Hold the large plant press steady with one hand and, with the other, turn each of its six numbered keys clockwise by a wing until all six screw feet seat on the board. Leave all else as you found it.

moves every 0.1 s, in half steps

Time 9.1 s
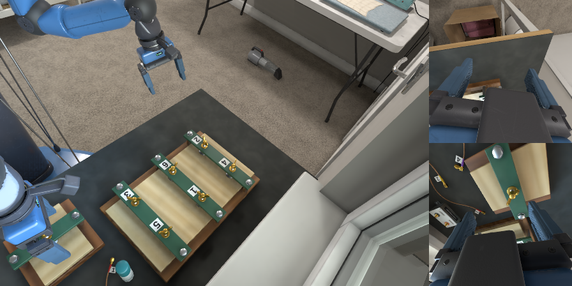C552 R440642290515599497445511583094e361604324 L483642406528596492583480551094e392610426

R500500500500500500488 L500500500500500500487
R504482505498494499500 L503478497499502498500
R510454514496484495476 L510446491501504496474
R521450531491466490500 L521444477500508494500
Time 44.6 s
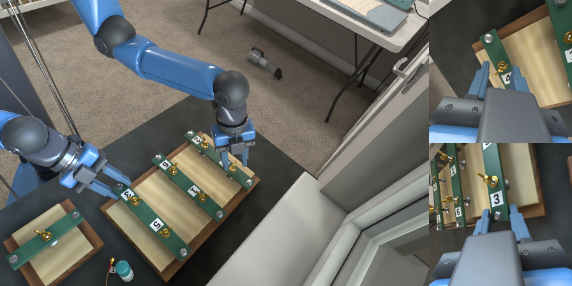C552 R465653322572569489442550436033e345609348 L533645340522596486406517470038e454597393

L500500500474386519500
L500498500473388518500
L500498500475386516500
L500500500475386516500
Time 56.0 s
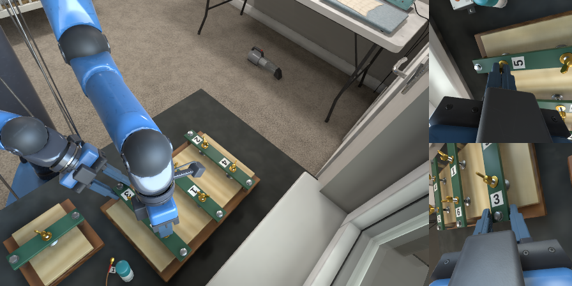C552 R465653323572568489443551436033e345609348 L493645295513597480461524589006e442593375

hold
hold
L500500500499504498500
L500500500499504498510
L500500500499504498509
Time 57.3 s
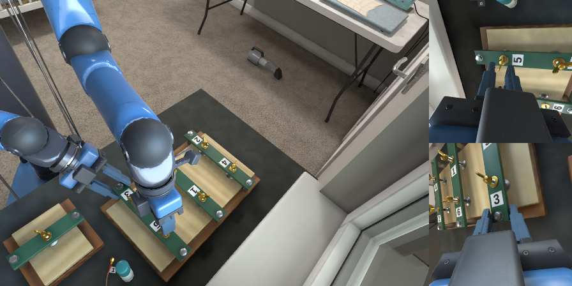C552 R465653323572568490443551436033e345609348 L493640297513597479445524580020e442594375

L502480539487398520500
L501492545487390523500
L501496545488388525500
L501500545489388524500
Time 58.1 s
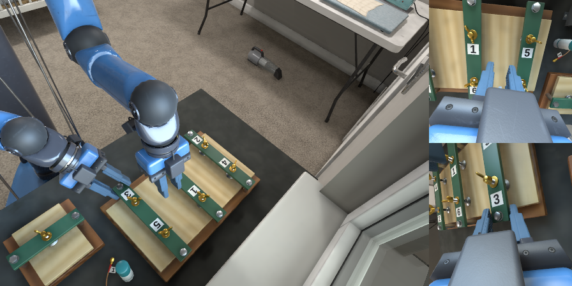C552 R465653323573568490443551436033e345609348 L493637317513598482433496426024e438601388

L501500545490388521500
L501502545489388519500
L504502546488388518500
L502504547488388518500
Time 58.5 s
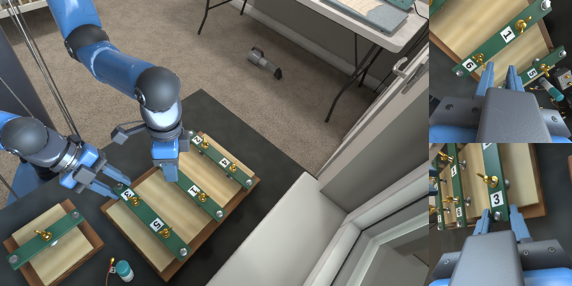C552 R465653323573568490443551436033e345609348 L494637327513598485513483402024e436604393

L500508543488392518500
L501516538488400515500
L503524529492416513500
L501534516496446508500
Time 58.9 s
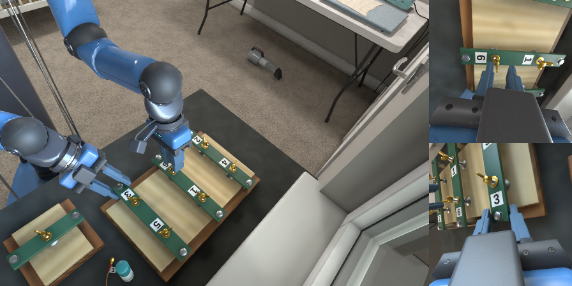C552 R465653323573568490443551436033e345609348 L494642335513598486573481435024e434606398

L499534506498472504500
L498518501
L500504500
L500500500500500500500
hold
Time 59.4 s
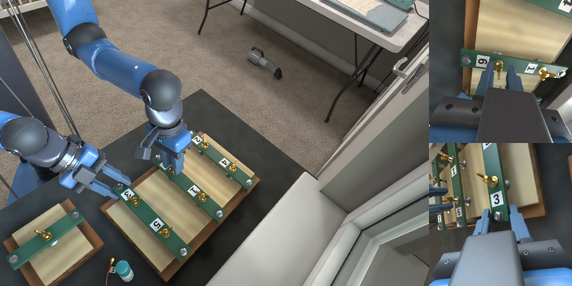C552 R465653323573568490443551436033e345609348 L494645335513598486578482441024e433606400

hold
L500496500502522496476
L500494500506548494500
L500498500511578491500
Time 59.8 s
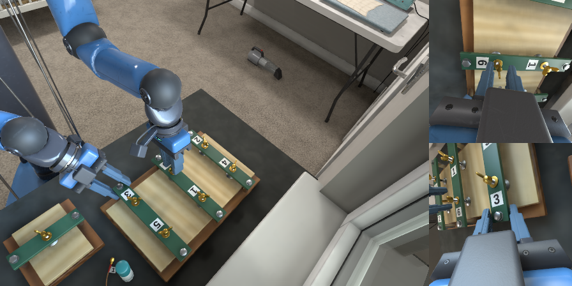C552 R465653323573568490443551436033e345609348 L494645335513598486571481432024e433606400

L500500500515602486500
L500500500515612483500
L500498500513616484500
L500500500513616484500
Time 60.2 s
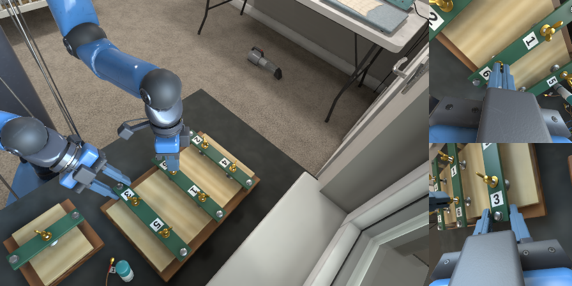C552 R465653322573568490443551436033e345609348 L494645335512598487490488401004e433606399

L500500500515616483500
L500500500515616483500
L500500500513616484500
L500500500513616484500
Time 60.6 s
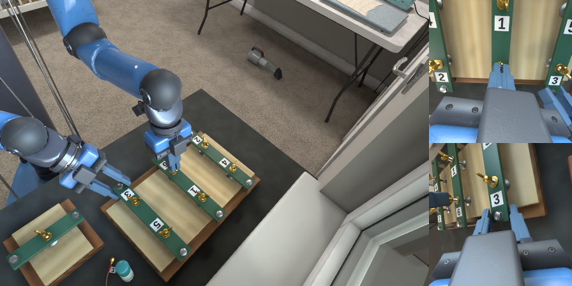C552 R465653322573568490443551436033e345609348 L494645335512598486417503445003e433606399

L500500500515616483500
L500500500515616483500
L500500500515616483526
L503500501517616482500
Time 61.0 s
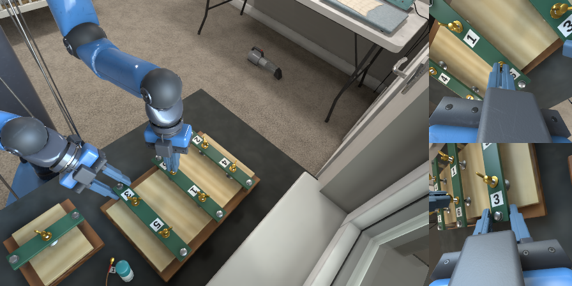C552 R465653322573568490443551436033e345609348 L493645335512598486406516530004e433606400

L503500501515608483534
L503500501510566489500
L503500501504522495500
hold
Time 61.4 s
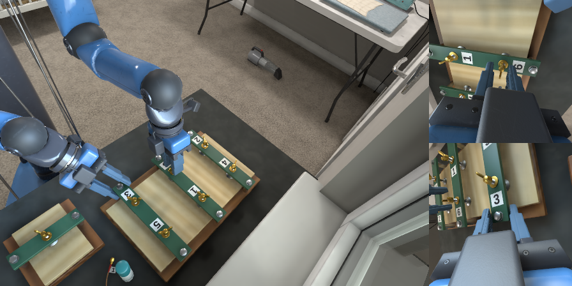C552 R465653322573568490443551436033e345609348 L494645335512598487434518573032e433606399

hold
L500498500500500500500
L500498500498492501500
L500500500494452506500
